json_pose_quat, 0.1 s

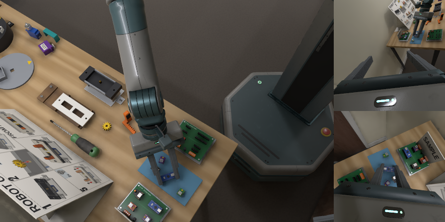R 687 -84 25, 21 45 -87, 90 -43 0, 39. L 608 275 240, 70 -52 -48, -70 -65 -31, 128. Camera 795 71 851, -27 -33 -90, -72 70 -4
{"right": {"position": [0.687, -0.084, 0.025], "rotation": [0.139, -0.817, -0.516, -0.218], "gripper": 0.039}, "left": {"position": [0.608, 0.275, 0.240], "rotation": [0.070, 0.753, -0.415, 0.506], "gripper": 0.128}}

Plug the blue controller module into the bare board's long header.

{"right": {"position": [0.685, -0.084, 0.030], "rotation": [0.139, -0.818, -0.514, -0.218], "gripper": 0.036}, "left": {"rotation": [0.070, 0.753, -0.414, 0.506]}}
